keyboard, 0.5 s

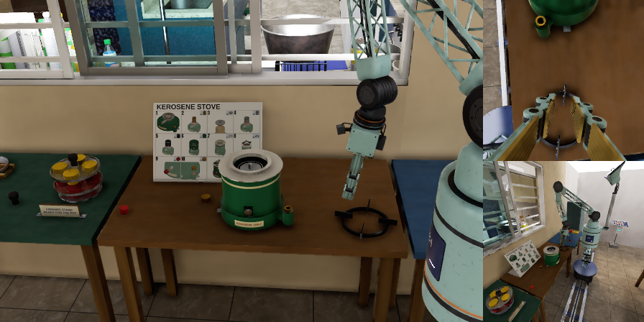R 298 916 1389, -16 99 6, 34 0 94, 31. Base. Camera 1041, -2 50 87, 100 5 0

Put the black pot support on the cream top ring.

> d11 f14 s2 q1
